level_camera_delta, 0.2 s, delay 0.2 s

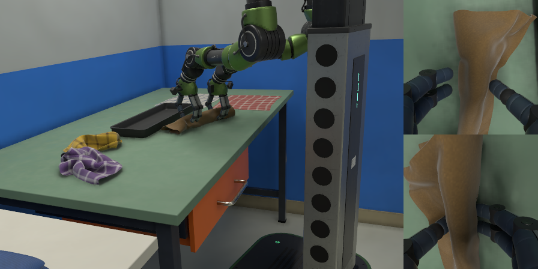R 48 384 1564, 0 100 0, 72 0 -69, 22, tips 0 -27 144, 12 12 146, -12 12 146. L -68 356 1452, 0 100 0, -72 0 69, 44, tips 0 31 145, 12 -29 146, -12 -30 147. Base. Camera 1204, -1 28 96, 100 5 0

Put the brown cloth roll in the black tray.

R501502500500500500486t500507499i500495499m500496499 L500512500500500500501t500500500i500500500m500500500
